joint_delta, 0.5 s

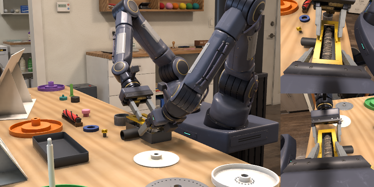R joints -8 38 15 118 61 27 54, 374 95 873, -1 81 -58, 100 1 0, 53. L joints 25 28 7 119 36 50 44, 375 144 833, 1 -78 -62, -100 -1 0, 93. Torso joints 421. Base. Camera 1005 1186 1188, -48 -86 -19, -87 49 -1

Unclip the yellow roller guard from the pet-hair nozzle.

R521466482516476535505490 L495483500500497513514499 B500500500
